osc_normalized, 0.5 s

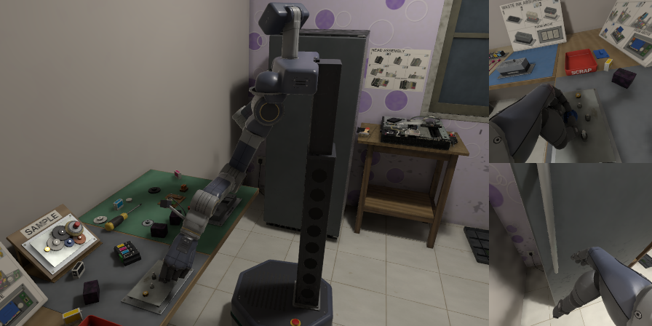R 180 -765 136, 40 -36 -84, -67 -75 0, 96, tips 15 -12 123, 21 106 124, 4 106 125, -13 107 122, -28 104 102. L 308 645 38, 44 5 -90, 11 -99 0, 2, tips 18 -34 106, 18 -58 107, 6 -44 67, -10 -41 61, -22 -40 55. Base. Camera -71 1358 733, 18 -90 -40, -98 -20 1

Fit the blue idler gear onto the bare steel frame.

[0.000, 0.000, 0.000, 0.000, 0.000, 0.000, -1.00, 0.000, 0.000, 0.000, 0.000, 0.000, 0.000, 0.000, 0.000, 0.000, 0.000, 0.000, 0.000, 0.000, 0.000, 0.000, -0.001, 0.004, -0.073, 0.000, 0.000, 0.000, 0.99, 0.000, 0.000, 0.000, 0.000, 0.000, 0.000, 0.000, 0.000, 0.000, 0.000, 0.000, 0.000, 0.000, 0.000, 0.000, 0.000, 0.000, 0.000]
